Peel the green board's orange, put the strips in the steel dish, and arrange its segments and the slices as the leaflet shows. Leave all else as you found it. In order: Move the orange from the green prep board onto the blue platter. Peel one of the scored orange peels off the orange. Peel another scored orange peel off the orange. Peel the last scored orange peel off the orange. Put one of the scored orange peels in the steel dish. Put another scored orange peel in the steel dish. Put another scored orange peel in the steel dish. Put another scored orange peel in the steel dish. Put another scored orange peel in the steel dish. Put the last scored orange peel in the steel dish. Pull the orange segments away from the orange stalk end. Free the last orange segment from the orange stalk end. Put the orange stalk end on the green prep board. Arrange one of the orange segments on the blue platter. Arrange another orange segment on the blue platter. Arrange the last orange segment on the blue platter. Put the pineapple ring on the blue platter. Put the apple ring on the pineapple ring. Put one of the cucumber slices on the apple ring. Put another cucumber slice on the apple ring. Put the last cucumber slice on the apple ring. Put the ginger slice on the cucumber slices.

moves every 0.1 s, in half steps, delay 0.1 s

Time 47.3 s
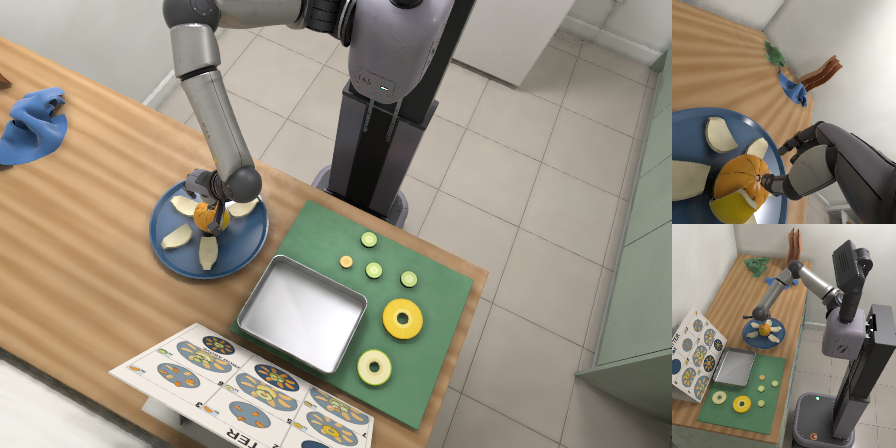C564 R450727365491599506414490550019t513518604i513561606m505536562r492534556e455642409

R511498496490500482500t500504500i500494500
R515500495485500473500t500504500
R515502495482500472500t500504500
R513512494486500477500t500502500i500496499
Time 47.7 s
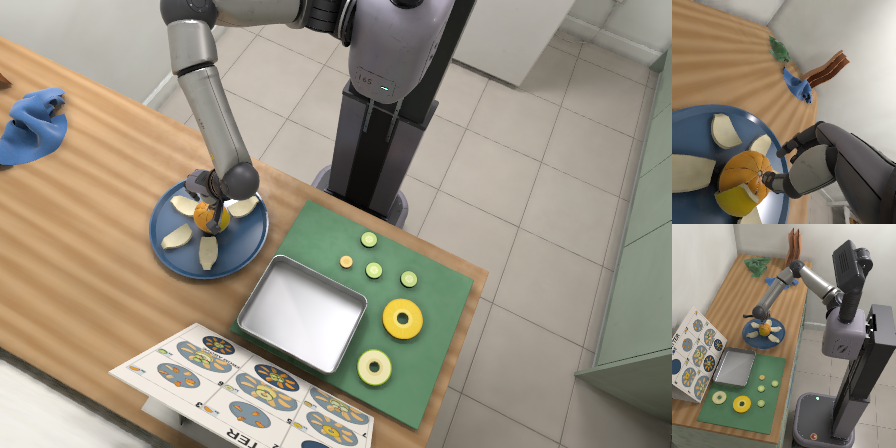C564 R451727365498600502414498551013t513521604i513556606m505536562r492534556e453643412

R511522496491500484500t500506499i501492498m500500498r500500498
R508528497t500501500i500498500m500501500r500500499
R504530499t500501500i500502500r500500501
R502526499i499504501m500500501r500500501
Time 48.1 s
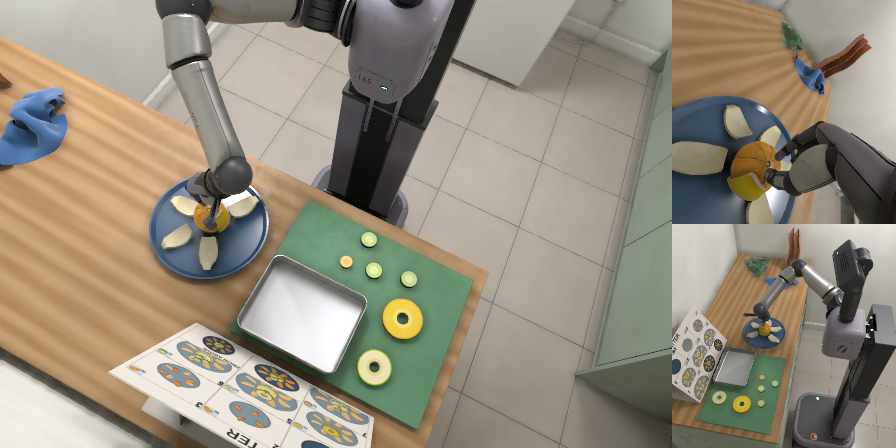C564 R453730364509600496414510550006t513525604i514550604m505536561r492534555e450644414

R502522499
R503514501
Ri500503501
R504514501
